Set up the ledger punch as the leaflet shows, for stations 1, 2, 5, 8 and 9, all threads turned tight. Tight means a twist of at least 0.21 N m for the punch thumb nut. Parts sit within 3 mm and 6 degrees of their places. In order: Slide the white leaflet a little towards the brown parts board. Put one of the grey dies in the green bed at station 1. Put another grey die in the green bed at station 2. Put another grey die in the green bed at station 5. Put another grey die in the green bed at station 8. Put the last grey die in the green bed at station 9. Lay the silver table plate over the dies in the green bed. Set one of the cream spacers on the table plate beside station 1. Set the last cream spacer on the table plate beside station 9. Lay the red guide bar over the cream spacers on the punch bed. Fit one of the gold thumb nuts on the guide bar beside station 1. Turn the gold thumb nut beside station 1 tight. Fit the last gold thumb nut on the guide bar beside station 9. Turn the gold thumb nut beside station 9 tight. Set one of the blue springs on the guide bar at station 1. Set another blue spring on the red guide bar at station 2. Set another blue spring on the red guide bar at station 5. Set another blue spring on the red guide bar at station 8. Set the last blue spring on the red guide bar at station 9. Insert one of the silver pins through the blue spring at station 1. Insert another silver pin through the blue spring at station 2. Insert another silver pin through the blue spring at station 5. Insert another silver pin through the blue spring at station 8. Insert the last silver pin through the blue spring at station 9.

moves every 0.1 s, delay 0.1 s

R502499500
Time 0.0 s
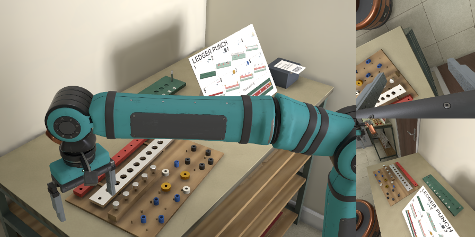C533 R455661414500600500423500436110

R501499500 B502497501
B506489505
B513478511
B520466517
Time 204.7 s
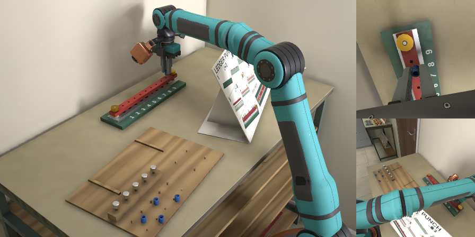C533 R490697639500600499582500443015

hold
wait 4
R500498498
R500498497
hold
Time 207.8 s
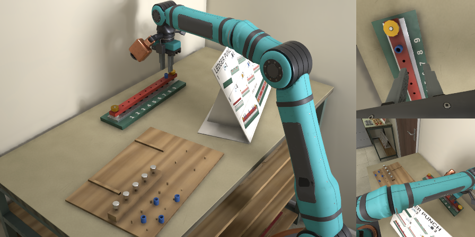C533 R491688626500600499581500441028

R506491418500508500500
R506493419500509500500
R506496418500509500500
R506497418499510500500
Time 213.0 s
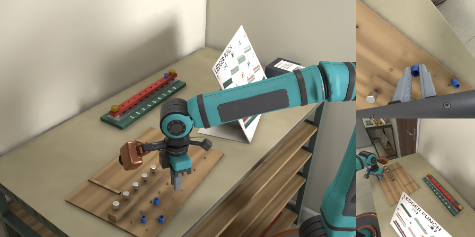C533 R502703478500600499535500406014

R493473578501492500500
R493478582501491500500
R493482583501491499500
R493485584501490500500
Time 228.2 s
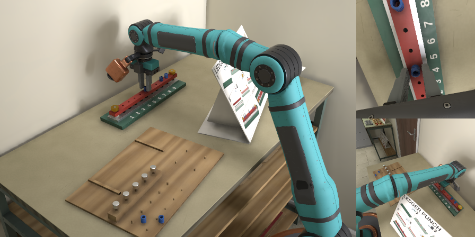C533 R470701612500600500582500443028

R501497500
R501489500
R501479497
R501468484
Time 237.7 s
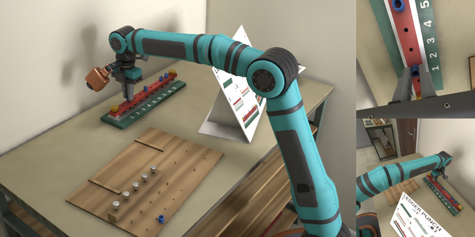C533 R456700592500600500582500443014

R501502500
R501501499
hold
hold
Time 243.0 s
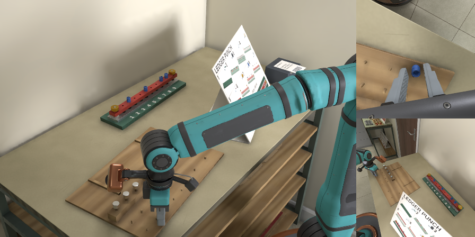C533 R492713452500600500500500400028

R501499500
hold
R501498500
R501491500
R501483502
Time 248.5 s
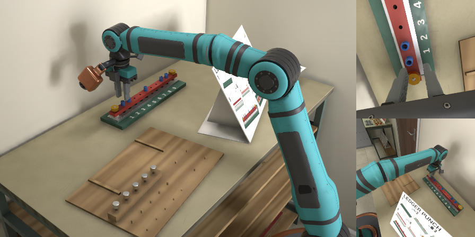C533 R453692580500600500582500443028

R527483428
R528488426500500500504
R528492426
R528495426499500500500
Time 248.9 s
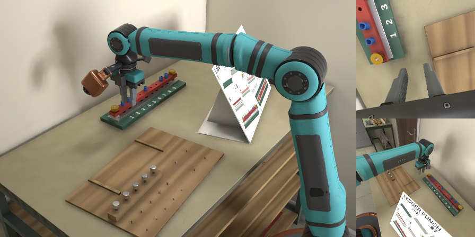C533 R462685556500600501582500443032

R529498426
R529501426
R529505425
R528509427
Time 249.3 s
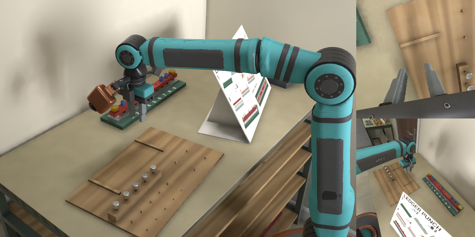C533 R471684531500600501582500443032

R527515429
R524520436
R520525447
R514526463
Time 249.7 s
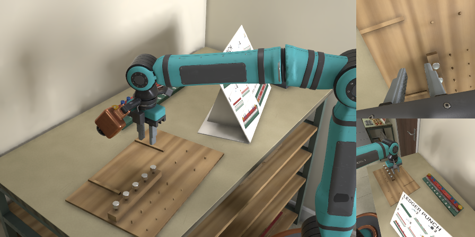C533 R481689506500600501582500443032

R509525479
R504518491
hold
R501502499
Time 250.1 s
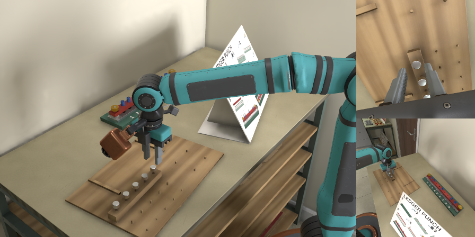C533 R484698496500600500582500443032

hold
hold
R501505500
R501512501
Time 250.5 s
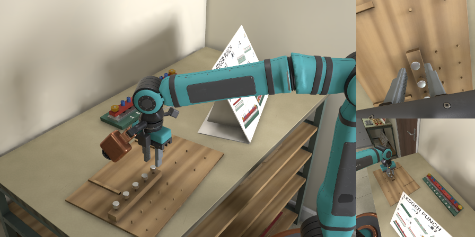C533 R484699496500600500582500443032

R501516501
R502514500
R502510500
R501506500
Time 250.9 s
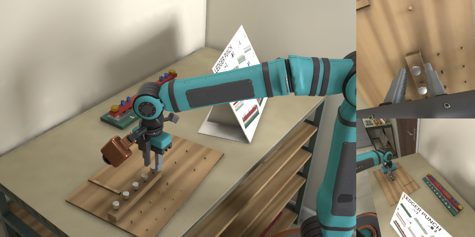C533 R484704496500600500582500443032

R501503500
R501501500500500500468
hold
hold
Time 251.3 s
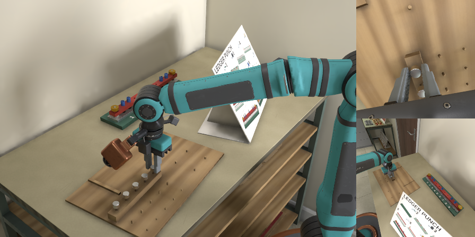C533 R484706496500600500582500443018

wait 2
R501493500
R501487500
R501479500
R502473502
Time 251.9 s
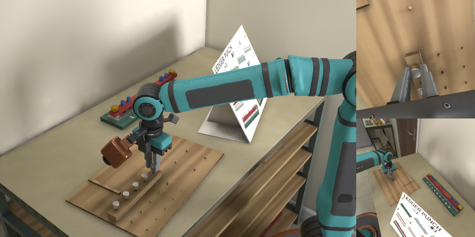C533 R484703496500600500582500443017

R502464515
R503458531
R503459552
R504465566
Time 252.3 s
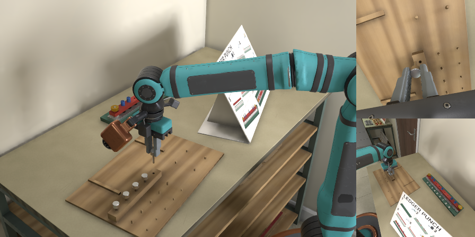C533 R484691502500600499582500443017

R504472576
R505477580
R505481582
R505484583
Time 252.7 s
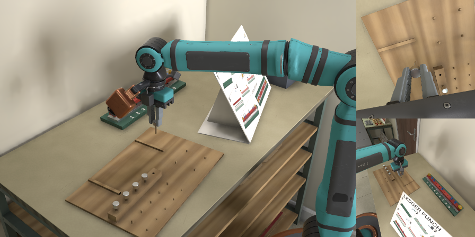C533 R485682528500600499582499443017

R505486583
R505489583
R505491583
R505493584
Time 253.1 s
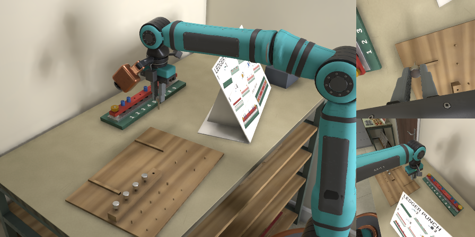C533 R487677556500600499582500443017

R505494584
R505495584
R504497584
R504500584
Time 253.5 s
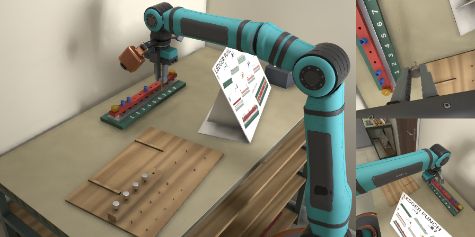C533 R488675585500600499582500443017

R504503584
R504505583
R504508582
R504512579
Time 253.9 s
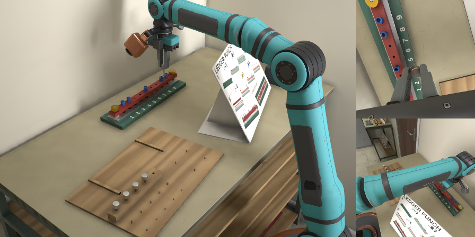C533 R489676614500600499582500443017

R504518570
R503522557
R502523537
R500519520
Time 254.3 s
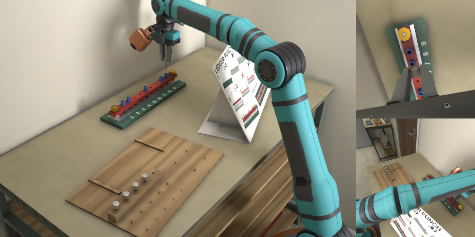C533 R490683637500600499582500443017

R500512507
hold
hold
R500499499
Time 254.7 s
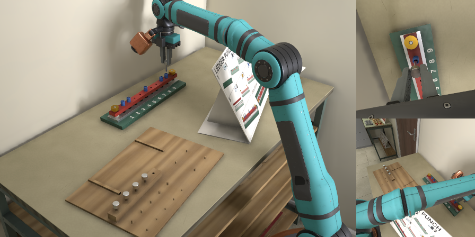C533 R490687641500600500582500443017

hold
hold
hold
R500498498
R499498497
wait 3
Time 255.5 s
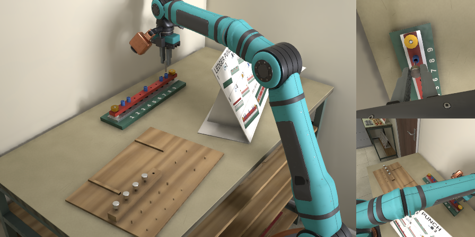C533 R490687640500600500582500443017

R501499499
hold
R500500499
R500502498
R500504497
R500505497
R500505498
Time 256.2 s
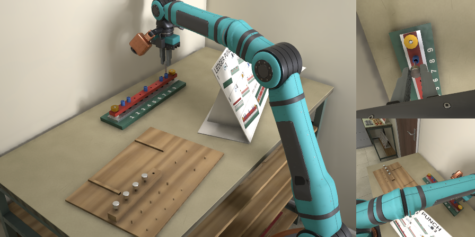C533 R490688640500600500582500443017

R500505499
R500505499
R501505499
R501505499
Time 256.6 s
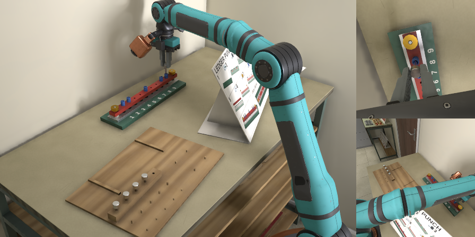C533 R490690640500600500582500443017

R501505500
R500505500
R500505499
R500505499
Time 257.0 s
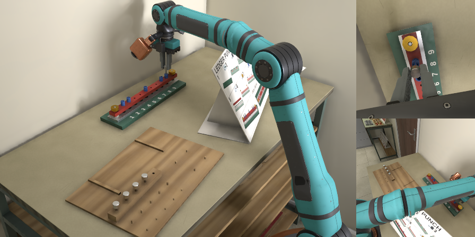C533 R490693640500600500582500443017

R500505498
R500505499
R500506499
R501505499
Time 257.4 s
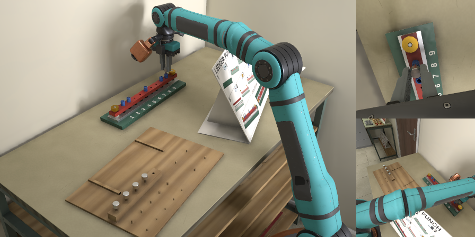C533 R490695640500600500582500443017

R501505499
R501504499
R500503499
R500502499
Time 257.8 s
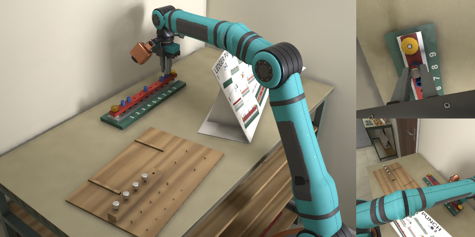C533 R490697641500600500582500443017

hold
hold
hold
R500500498500500500515
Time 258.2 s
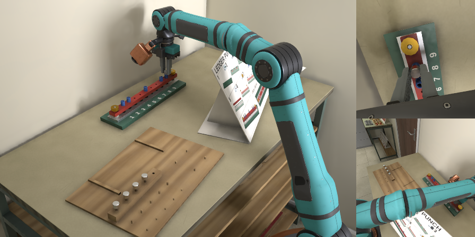C533 R490698641500600500582500443017

hold
hold
hold
R501497499
R501489499
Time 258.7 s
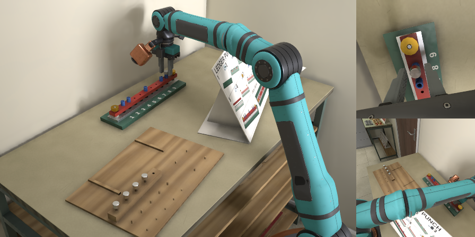C533 R490698640500600500582500443032

R500479498
R499469486
R498463471
R497465450
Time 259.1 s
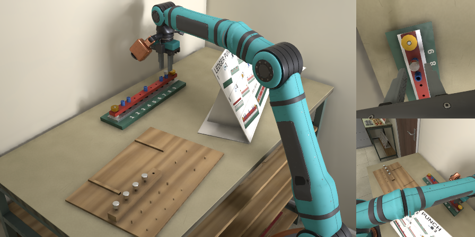C533 R490692639500600500582500443032

R495470434
R494479423
R494485419
R494489419
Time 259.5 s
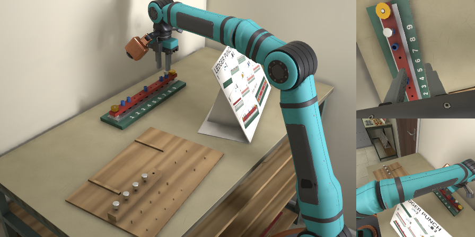C533 R488682616500600500582500443032

R494492419
R494494419
R494496418
R494498418
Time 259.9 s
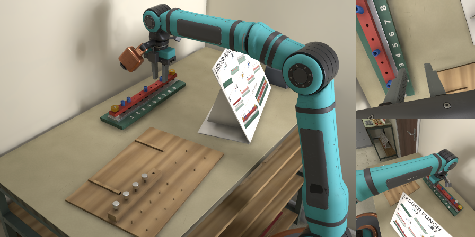C533 R486680589500600500582500443032

R494499418
R494501418
R494502418
R494504419
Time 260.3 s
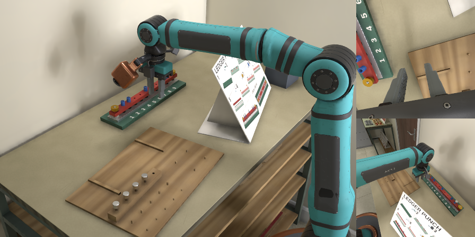C533 R484680560500600501582500443032

R494505419
R494507419
R495508419
R495510419
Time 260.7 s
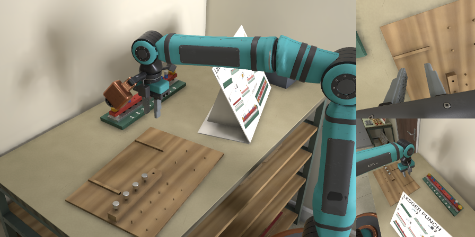C533 R482682533500600501582500443032

R495512420
R494516421
R494520424
R495523434
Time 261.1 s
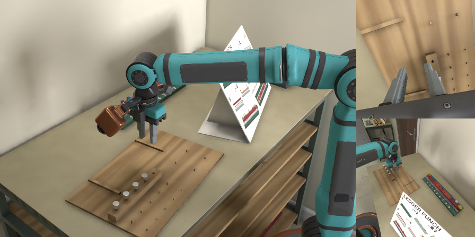C533 R480687505500600501582500443032

R497525446
R498524464
R499521479
R499513491
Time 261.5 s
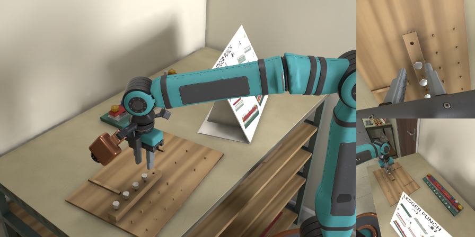C533 R478696487500600501582500443032

hold
hold
R501499500
hold
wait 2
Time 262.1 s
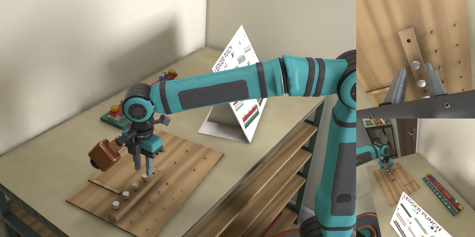C533 R478699486500600500582500443032

R502498501
hold
hold
R502499501
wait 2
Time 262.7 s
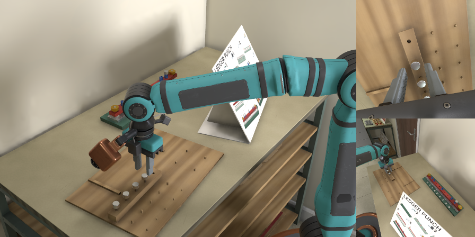C533 R478699486500600500582500443032

hold
R501505500
R501512500
R501516500
R502514500
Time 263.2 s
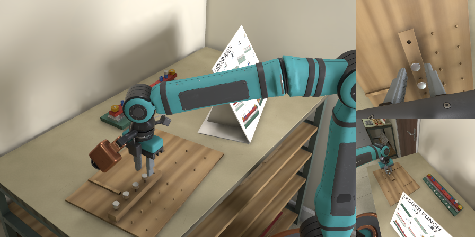C533 R478701486500600500582500443032

R502510500
R501506500
R501503500
R501501500500500500468
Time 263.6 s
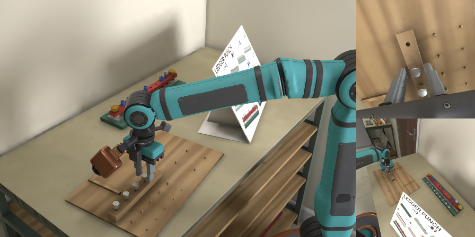C533 R478705486500600500582500443032

hold
hold
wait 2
R501493500
R501487500
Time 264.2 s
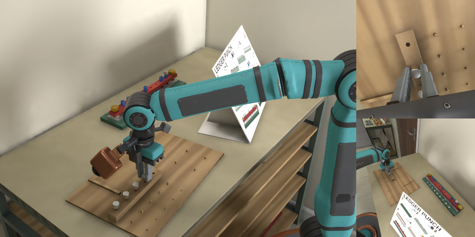C533 R478706486500600500582500443017

R501478500
R502473503
R502465515
R503459532
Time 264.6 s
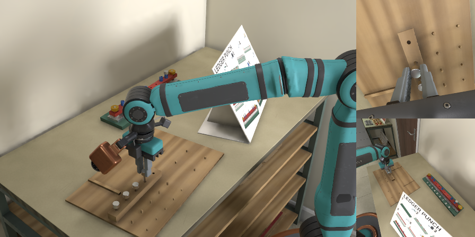C533 R478700486500600500582500443017

R504458553
R505464568
R505472578
R505477581
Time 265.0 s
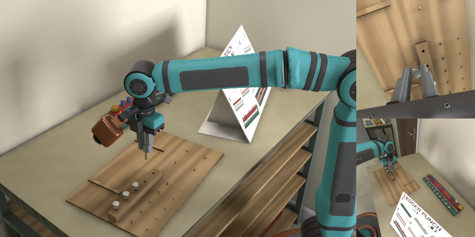C533 R479687501500600499582500443017

R505481583
R505484584
R506487585
R506489585
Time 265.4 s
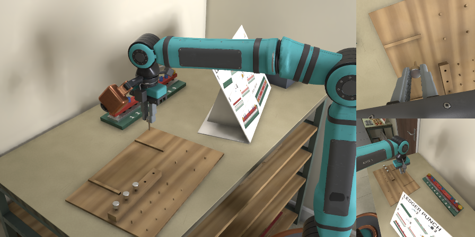C533 R480680529500600499582499443017

R506491585
R505492585
R505494585
R505495585
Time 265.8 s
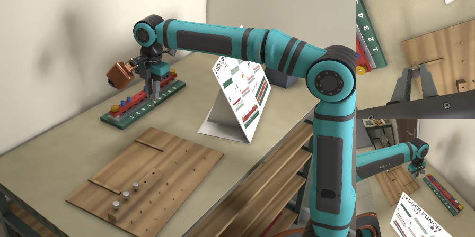C533 R482676558500600499582499443017

R505498585
R505500585
R505502585
R505504585
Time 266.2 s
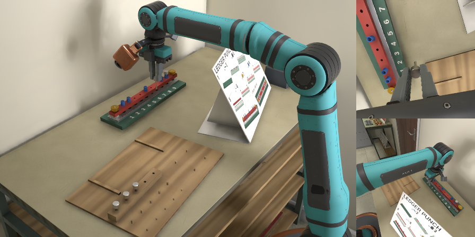C533 R483675588500600499582499443017

R505508584
R505513581
R504518571
R503522558
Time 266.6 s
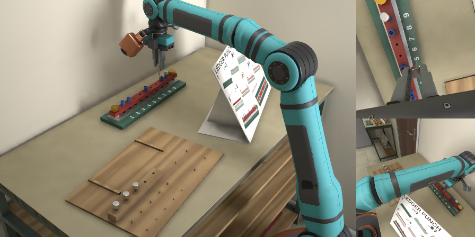C533 R485678617500600499582499443017

R502522538
R501520522
R500512508
R500506502
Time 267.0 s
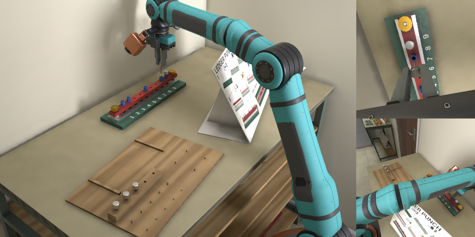C533 R485685633500600499582499443017

hold
hold
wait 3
R500498498
R499498497
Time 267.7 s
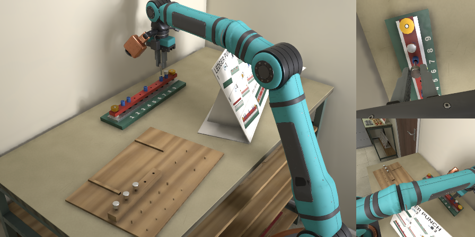C533 R485687634500600500582500443017

hold
R500499498
hold
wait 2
R500499499
